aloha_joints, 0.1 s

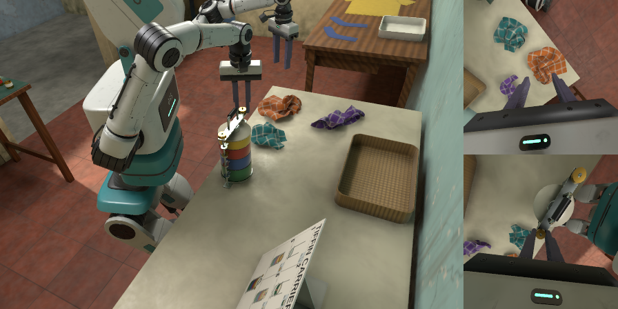R joints 150 -10 -126 82 -19 73 147, 369 72 240, 0 0 -100, -100 -3 0, 24. L joints 125 50 -110 70 108 -104 -125, 509 394 248, 0 0 -100, -59 81 0, 60. Torso joints 285. Base. Camera 455 -850 855, -11 74 -66, 99 9 -6
[2.180, 0.878, -1.918, 1.228, 1.885, -1.819, -2.184, 0.47, 2.620, -0.166, -2.195, 1.433, -0.337, 1.282, 2.561, 0.19, 0.285, 0.000, 0.000, 0.000]

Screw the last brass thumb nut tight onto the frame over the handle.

[2.179, 0.877, -1.918, 1.227, 1.885, -1.819, -2.185, 0.47, 2.633, -0.183, -2.212, 1.429, -0.316, 1.281, 2.634, 0.00, 0.285, 0.000, 0.000, 0.000]
